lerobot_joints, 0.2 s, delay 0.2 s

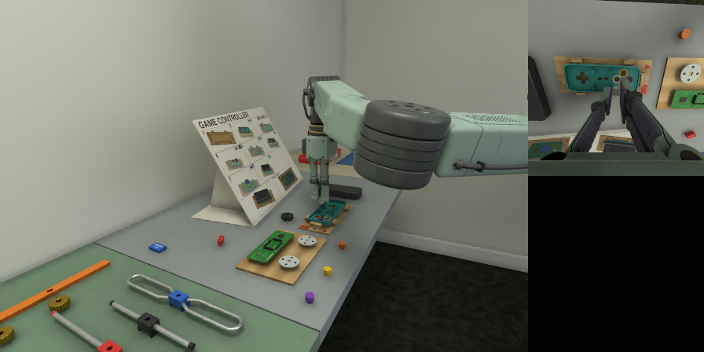R joints -33 94 79 116 82 98 119, 621 -185 75, 1 0 -100, 38 92 0, 13. Torso joints 615. Base. Camera 657 561 342, 14 -95 -28, -99 -13 -4
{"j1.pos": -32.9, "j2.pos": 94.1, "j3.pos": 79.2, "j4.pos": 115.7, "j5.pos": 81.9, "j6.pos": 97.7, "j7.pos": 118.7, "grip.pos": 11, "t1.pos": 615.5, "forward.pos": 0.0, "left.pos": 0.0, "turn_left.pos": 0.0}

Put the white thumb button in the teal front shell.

{"j1.pos": -33.9, "j2.pos": 93.1, "j3.pos": 80.0, "j4.pos": 117.3, "j5.pos": 82.5, "j6.pos": 97.1, "j7.pos": 120.0, "grip.pos": 9, "t1.pos": 615.5, "forward.pos": 0.1, "left.pos": 0.1, "turn_left.pos": 0.0}
